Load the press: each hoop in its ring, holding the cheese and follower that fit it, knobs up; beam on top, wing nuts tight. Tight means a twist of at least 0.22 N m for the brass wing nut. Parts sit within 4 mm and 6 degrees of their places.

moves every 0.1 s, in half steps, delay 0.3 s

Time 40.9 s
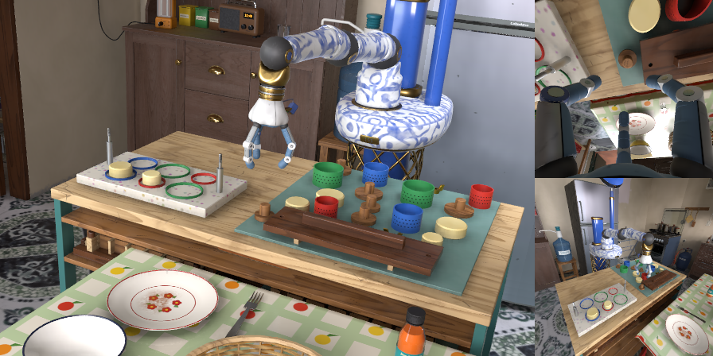C522 R507635607494600494537497407073t500456647i538522647m462522646e552580680

hold
hold
hold
R518504495500504500500t500504500i497498500m503498500
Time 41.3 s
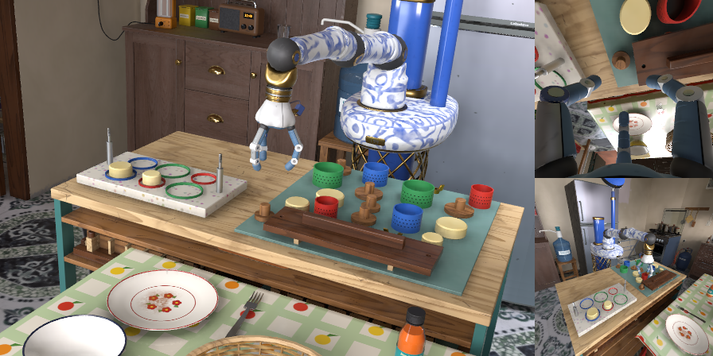C522 R509635605494600494537497407073t500456647i538522647m462522646e555580678

R541508489497510499500t500505500i496498500m504497500
R565510486497516499500t500505500i496498500
R580514483497520499500t500502500
R594518478497524499500t500506499i492496499m507496499
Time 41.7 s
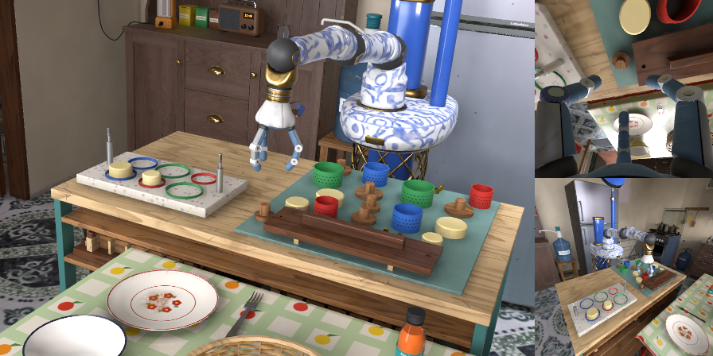C522 R510635605494600494536497407072t500456647i538522647m462522646e557577678

R607520477497528499500t500502500i498499500m502499500
R613522475496528498500t500501500
R612522473496528498500t500498500i503501500
R609520473496528498500i502501500m498501500
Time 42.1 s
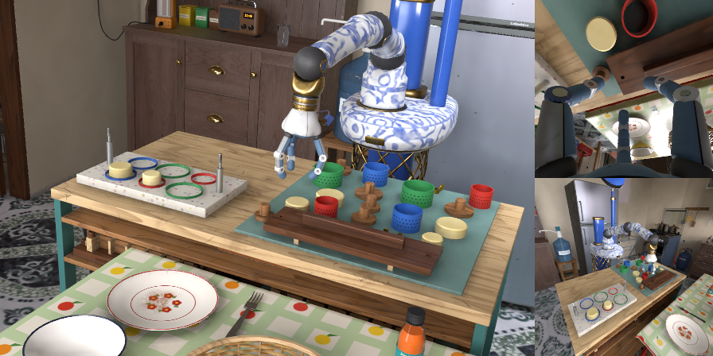C522 R528639601494600493521494402062t500461647i534519646m466519646e573565675

R610522474496528498500t500499500e572504493
R610522474496528498500e570512494
R612522473495528496500e564516496
R612522473495528496500
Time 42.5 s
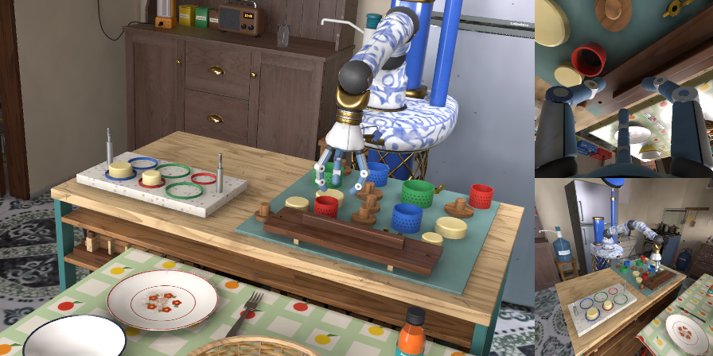C522 R552644595493599491499491400060t500462646i533519646m467518646e589562673

R610522474496528498500
R605522473496526498500
R595522477495524496500
R579522481495520496500
